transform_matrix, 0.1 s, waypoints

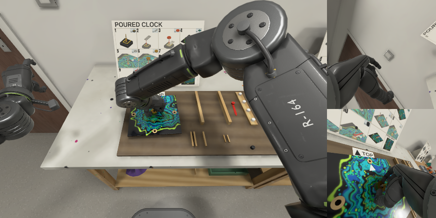R 489 39 48, -1 0 -100, 69 -73 -1, 11, tips 13 22 90, 14 55 92, 5 38 53, -9 36 47, -18 35 43. L 505 407 216, 77 28 -57, -54 -20 -82, 45, tips 13 0 102, 13 -79 103, 5 -37 62, -8 -34 55, -18 -33 51. Base. Head 0 50. Camera 129 3 499, 64 0 -77, 0 -100 0
right matrix: 0.726 0.688 -0.013 0.489 0.688 -0.726 0.000 0.039 -0.010 -0.009 -1.000 0.048; gripper: 0.011; thumb: 0.013 0.022 0.090; index: 0.014 0.055 0.092; middle: 0.005 0.038 0.053; ring: -0.009 0.036 0.047; little: -0.018 0.035 0.043
left matrix: 0.338 -0.538 0.772 0.505 -0.941 -0.196 0.276 0.407 0.003 -0.820 -0.572 0.216; gripper: 0.045; thumb: 0.013 0.000 0.102; index: 0.013 -0.079 0.103; middle: 0.005 -0.037 0.062; ring: -0.008 -0.034 0.055; little: -0.018 -0.033 0.051
base: 0.000 0.000 0.000
head: -0.001 0.873

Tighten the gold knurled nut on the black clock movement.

right matrix: 0.887 0.461 -0.006 0.489 0.461 -0.887 -0.008 0.041 -0.009 0.004 -1.000 0.050; gripper: 0.000; thumb: 0.014 0.029 0.087; index: 0.016 0.046 0.088; ring: -0.008 0.035 0.047
left matrix: 0.338 -0.543 0.769 0.506 -0.941 -0.196 0.275 0.406 0.001 -0.817 -0.577 0.216; thumb: 0.013 -0.001 0.102; index: 0.014 -0.078 0.103; middle: 0.005 -0.036 0.063; ring: -0.008 -0.034 0.056; little: -0.018 -0.033 0.050
base: 0.000 0.001 0.000
head: 0.007 0.857
